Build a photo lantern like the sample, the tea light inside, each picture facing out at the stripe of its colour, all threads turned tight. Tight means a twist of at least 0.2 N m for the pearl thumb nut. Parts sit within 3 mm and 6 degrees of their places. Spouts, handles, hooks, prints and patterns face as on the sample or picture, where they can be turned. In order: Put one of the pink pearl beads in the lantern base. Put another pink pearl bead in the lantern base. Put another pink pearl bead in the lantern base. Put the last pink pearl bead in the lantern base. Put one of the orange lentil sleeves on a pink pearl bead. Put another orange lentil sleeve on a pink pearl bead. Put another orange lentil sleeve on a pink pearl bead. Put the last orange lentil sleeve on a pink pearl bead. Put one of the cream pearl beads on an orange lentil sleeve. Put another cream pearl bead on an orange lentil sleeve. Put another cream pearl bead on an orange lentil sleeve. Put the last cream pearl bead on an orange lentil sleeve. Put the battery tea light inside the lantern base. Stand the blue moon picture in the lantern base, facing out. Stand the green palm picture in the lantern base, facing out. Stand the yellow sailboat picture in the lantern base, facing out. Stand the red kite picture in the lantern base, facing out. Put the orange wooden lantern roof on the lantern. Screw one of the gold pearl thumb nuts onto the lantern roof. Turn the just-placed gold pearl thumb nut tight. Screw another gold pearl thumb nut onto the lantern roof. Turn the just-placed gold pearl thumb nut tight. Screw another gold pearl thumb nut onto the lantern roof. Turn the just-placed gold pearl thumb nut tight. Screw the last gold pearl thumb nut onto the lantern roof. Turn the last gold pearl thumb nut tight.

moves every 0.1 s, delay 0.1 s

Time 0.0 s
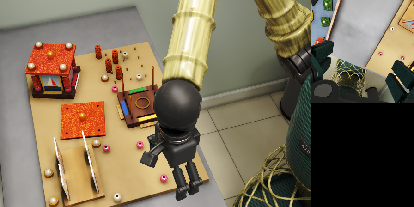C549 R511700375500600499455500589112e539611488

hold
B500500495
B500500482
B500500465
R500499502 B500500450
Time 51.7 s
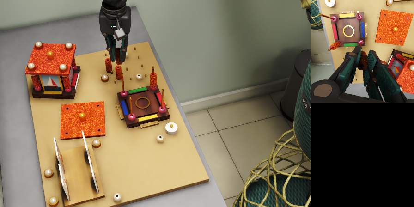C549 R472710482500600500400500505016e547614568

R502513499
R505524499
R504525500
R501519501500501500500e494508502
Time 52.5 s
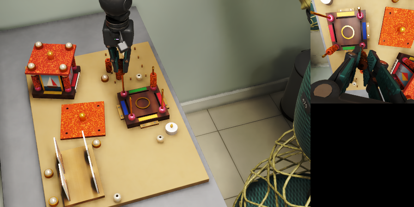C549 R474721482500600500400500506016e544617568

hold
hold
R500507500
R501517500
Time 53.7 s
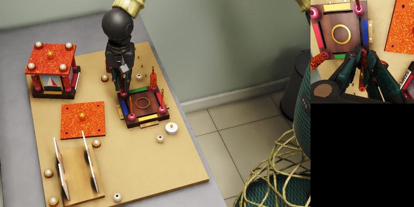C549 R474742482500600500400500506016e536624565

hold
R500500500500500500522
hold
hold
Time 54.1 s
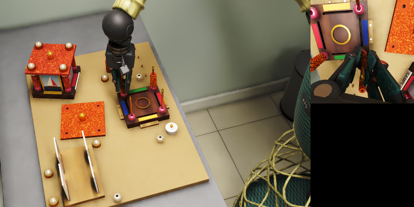C549 R474743482500600500400500506019e536625565

hold
hold
R500497499
R500493499
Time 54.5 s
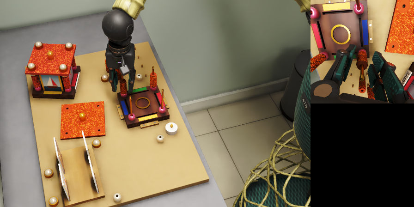C549 R474743482500600500400500506038e536625565

R501481500
R500468501500499500500e512491508
R498459505e515490511
R495461512500497500500e516492513
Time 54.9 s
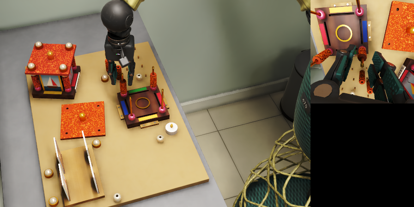C549 R474733483500600500400500505038e539622567

R488476527500494500500e515502519
R481495541500491500500e511515525
R477513551500488500500e507523528
R477525553500488500500e504527526
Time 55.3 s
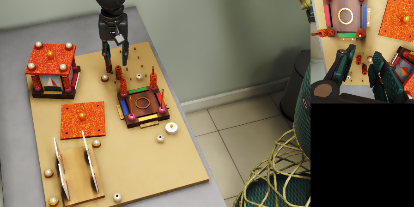C549 R468725496499600499400499495038e546623575

R481534545501490500500e500527520
R485536535501492500500
R491528523501495500500
R496517512500497501500
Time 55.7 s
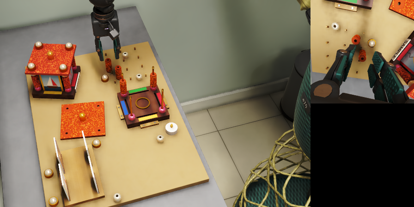C549 R460739514501600499402500481038e546634584

R499507503500499501500
R500501500
hold
hold
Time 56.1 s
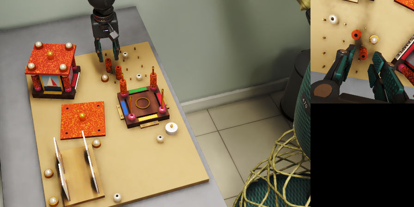C549 R459742516500600499402500480038e545636585

R500499498
R500501498
R499511499
R498521500
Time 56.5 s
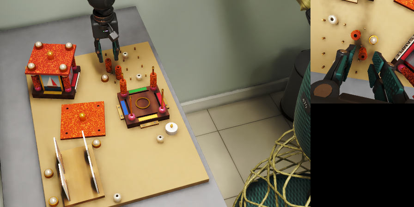C549 R459743516500600499402500480038e545636585

R499525500
R500522499e493510499
R501512499
hold
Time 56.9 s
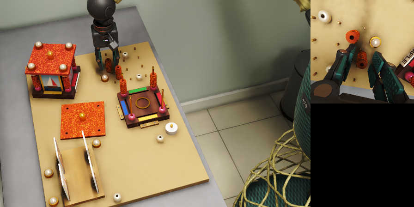C549 R458753516500600500402500479038e542640583

hold
R500500499
R500500499500500500473
hold
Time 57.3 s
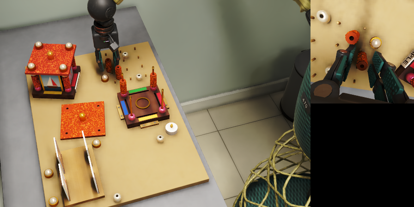C549 R458753516500600500402500480038e542640584

hold
hold
hold
R500498500
R500494500500500500493
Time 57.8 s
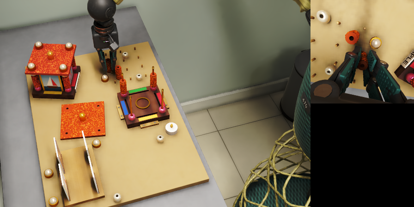C549 R458753516500600499402500480016e541640583

R500483500
R501471497
R505461488500501500504e509484499
R509455478501502500500e507480494
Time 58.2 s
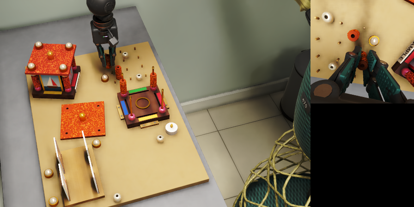C549 R458746516500600499402500480016e544637584

R512457466501504500500e503477487
R515461458500506499500e500475482
R517466454500506499500e498475479
R518468453500506500500e498475477
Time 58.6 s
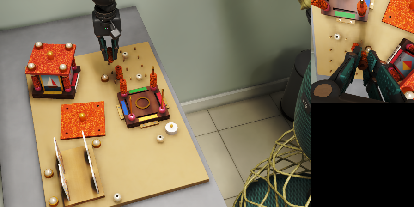C549 R464728503500600500401500485016e546628579

R519470452500507500500e497476474
R518470450499507500500e497476472
R519472448499506499500e495476469
R519476448500506499500e495477468
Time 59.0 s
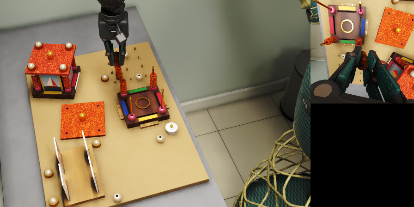C549 R471715482499600500400499495016e545616568

R517486453500506500500e494482469
R514496460499506500500e493488472
R509503474e494494482
R505506487e495499491
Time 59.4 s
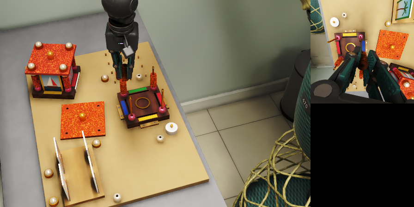C549 R479708462500600500400500504016e542608554

R502505496e497501497
R501502499500501500500e499501500
R500500500
R500499500500500500500
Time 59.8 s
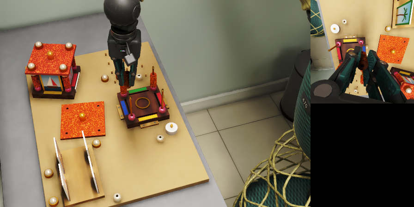C549 R480710458500600500400500506016e541608552

R500501500
R503513500
R505524499
R503524500
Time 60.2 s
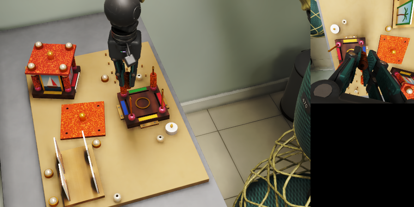C549 R481712458500600500400500506016e540608552

R501518501
R501513501
R501509499
R500504499
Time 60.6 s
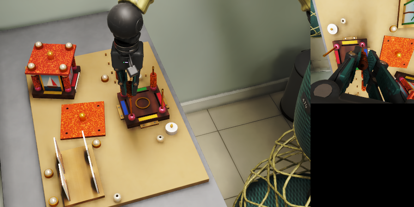C549 R481721459500600500400500506016e538610550

hold
R500500499
Re499503501
hold
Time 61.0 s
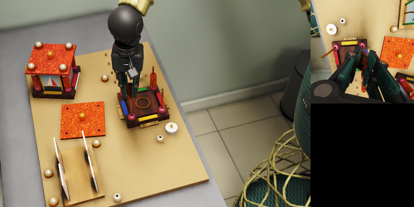C549 R481722458500600500400500506016e538610550

R500499500
hold
hold
R500508499
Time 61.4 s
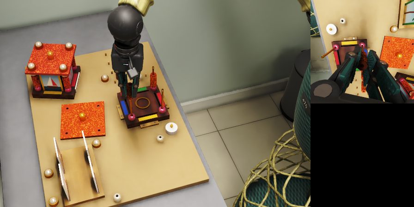C549 R481722458500600500400500506016e537611550

R500517499
R500527500
R500532500e487512495
R501533500e486514495
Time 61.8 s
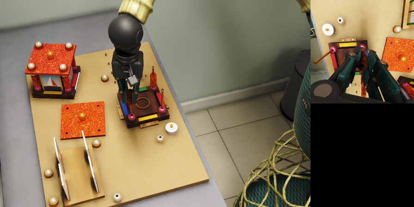C549 R481730458500600500400500506016e535613549

R501530500e488512495
R501523500
R500514500
R500506500
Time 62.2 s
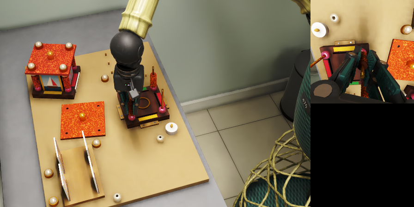C549 R481742458500600500400500506016e530618546

hold
R501500499
hold
R500500499500500500522
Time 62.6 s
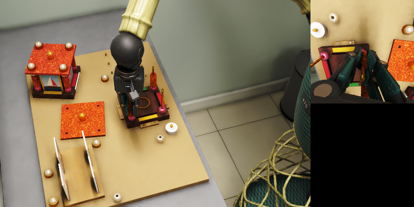C549 R481743458500600500400500506016e529619546

hold
hold
hold
R501499500
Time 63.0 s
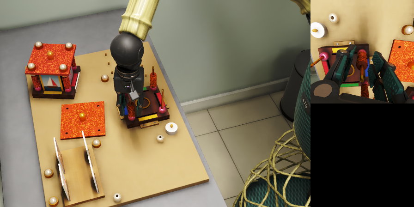C549 R481743458500600500400500506038e529619546

R501497500
R500494500
R500482500
R500468501e512490508
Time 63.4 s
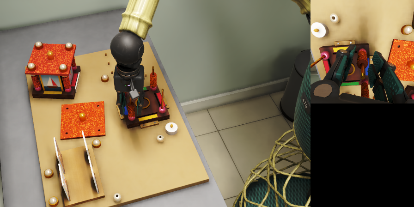C549 R481741458500600500400500506038e530618546

R499460505e516488514
R496460513e518490518
R491472531e519497528
R487485548e520506538
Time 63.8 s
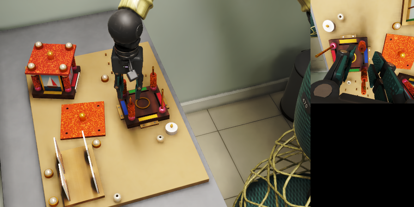C549 R480725462499600499400499506038e536613552

R485498559e519513542
R484507561e517517540
R484517559e513520536
R485526555e509522531
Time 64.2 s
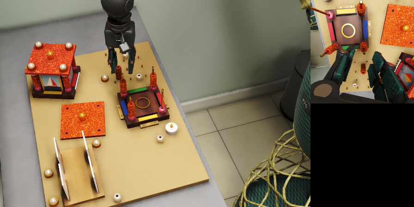C549 R474725488500600499400500506038e545618569

R488534545e503522522
R492538535e499521515
R495529522e497514508
R498516511e498507504
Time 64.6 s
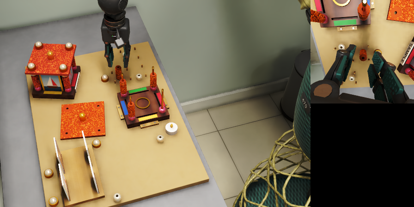C549 R469739506500600499400500506038e547628580

R499506503e498503501
R500502500
hold
R500500499
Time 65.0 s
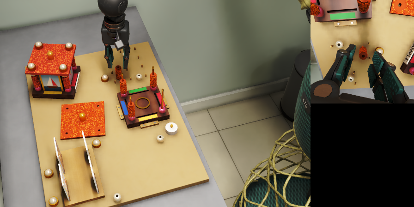C549 R468742508500600499400500506038e546630581

R500501498
R499510499
R498520500
R498525500
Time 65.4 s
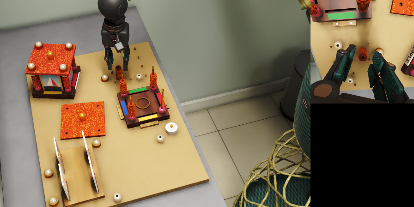C549 R468745507500600500400500506038e545630581

R499522500
R501513500
hold
R501499499
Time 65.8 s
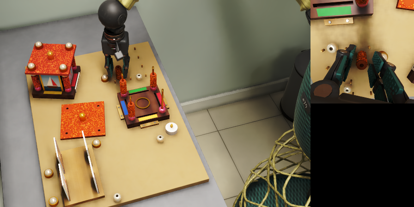C549 R468753508500600500400500506038e542633579

hold
R500500499500500500473
hold
hold
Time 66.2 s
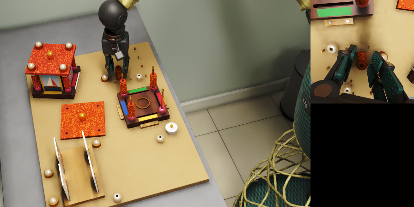C549 R468753507500600500400500506026e542633579

hold
R501499500
R501497500500500500493
R500493500e503501503
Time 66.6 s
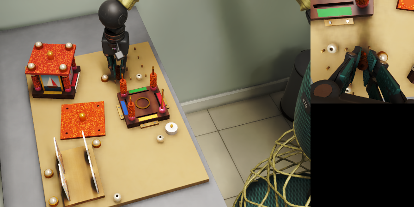C549 R468753508500600500400500506016e542633579

R500482499e506496503
R501469498e511489504
R507459491e513483502
R515455482e514479498
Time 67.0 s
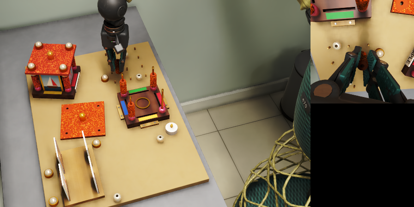C549 R468743507500600499400500506016e545631580

R525458471e512476493
R532464462e510476489
R537469458e507476486
R539472456e505476483
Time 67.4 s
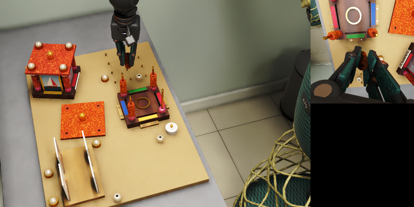C549 R479726494499600500400499506016e550621578

R539474455e504476481
R538475455e504477479
R535477458500500499500e503479479
R530480464
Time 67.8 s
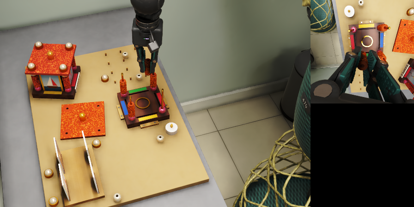C549 R496715475499600500400499506016e553610570

R521487474
R512493485
R505497494
hold
